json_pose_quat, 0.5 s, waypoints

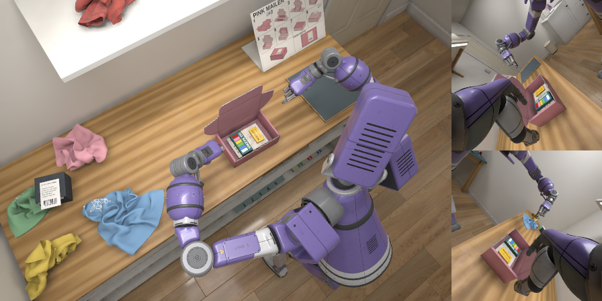R 473 -208 1038, 25 18 -95, -5 98 17, 38, tips 15 10 124, 15 83 126, 6 43 74, -10 40 66. L 471 203 1037, 25 -17 -95, 4 99 -17, 39, tips 15 -10 124, 15 -84 126, 6 -43 74, -10 -40 66. Base. Camera 73 490 2212, 30 -26 -92, -63 -77 2
{"right": {"position": [0.473, -0.208, 1.038], "rotation": [0.130, -0.013, 0.987, 0.089], "gripper": 0.038, "thumb": [0.015, 0.010, 0.124], "index": [0.015, 0.083, 0.126], "middle": [0.006, 0.043, 0.074], "ring": [-0.010, 0.040, 0.066]}, "left": {"position": [0.471, 0.203, 1.037], "rotation": [0.128, 0.009, 0.988, -0.085], "gripper": 0.039, "thumb": [0.015, -0.010, 0.124], "index": [0.015, -0.084, 0.126], "middle": [0.006, -0.043, 0.074], "ring": [-0.010, -0.040, 0.066]}, "base": [0.000, 0.000, 0.000]}

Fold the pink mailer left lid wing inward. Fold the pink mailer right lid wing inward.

{"right": {"position": [0.473, -0.206, 1.038], "rotation": [0.134, -0.014, 0.987, 0.087], "gripper": 0.040, "thumb": [0.015, 0.009, 0.124], "index": [0.015, 0.084, 0.126], "middle": [0.006, 0.043, 0.075]}, "left": {"position": [0.470, 0.205, 1.037], "rotation": [0.128, 0.009, 0.988, -0.086], "gripper": 0.040, "thumb": [0.015, -0.010, 0.125], "index": [0.015, -0.085, 0.126], "middle": [0.006, -0.043, 0.075], "ring": [-0.010, -0.040, 0.067]}, "base": [-0.011, 0.048, -0.118]}
